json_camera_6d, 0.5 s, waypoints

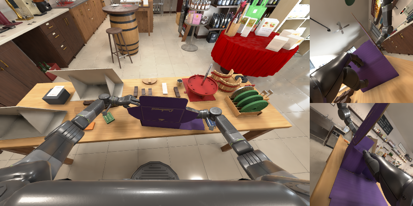R 180 114 737, -57 45 68, -79 -53 -31, 27, tips 50 106 74, 27 141 100, 4 153 102, -18 145 97, -39 124 84. L -116 32 708, 75 44 50, -66 44 60, 47, tips 15 -16 124, 23 -77 125, 6 -79 125, -10 -40 66, -22 -39 60. Base. Head 0 52. Camera 1464, 0 -62 -78
{"right": {"position": [0.180, 0.114, 0.737], "rotation": [-0.224, 0.715, -0.662, -0.788, -0.533, -0.309], "gripper": 0.027, "thumb": [0.050, 0.106, 0.074], "index": [0.027, 0.141, 0.100], "middle": [0.004, 0.153, 0.102], "ring": [-0.018, 0.145, 0.097], "little": [-0.039, 0.124, 0.084]}, "left": {"position": [-0.116, 0.032, 0.708], "rotation": [-0.041, 0.785, -0.619, -0.664, 0.442, 0.604], "gripper": 0.047, "thumb": [0.015, -0.016, 0.124], "index": [0.023, -0.077, 0.125], "middle": [0.006, -0.079, 0.125], "ring": [-0.010, -0.040, 0.066], "little": [-0.022, -0.039, 0.060]}, "base": [0.000, 0.000, 0.000], "head": [0.000, 0.900]}

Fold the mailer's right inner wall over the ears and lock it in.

{"right": {"position": [0.180, 0.119, 0.742], "rotation": [-0.228, 0.698, -0.679, -0.793, -0.538, -0.287], "gripper": 0.028, "thumb": [0.052, 0.104, 0.075], "index": [0.026, 0.143, 0.097], "middle": [0.004, 0.153, 0.102], "ring": [-0.017, 0.145, 0.097], "little": [-0.041, 0.118, 0.090]}, "left": {"position": [-0.074, 0.034, 0.702], "rotation": [-0.144, 0.775, -0.616, -0.665, 0.385, 0.640], "gripper": 0.049, "thumb": [0.015, -0.016, 0.124], "index": [0.024, -0.080, 0.126], "middle": [0.006, -0.078, 0.125], "ring": [-0.010, -0.040, 0.067], "little": [-0.021, -0.039, 0.060]}, "base": [0.000, 0.000, 0.000], "head": [0.001, 0.899]}
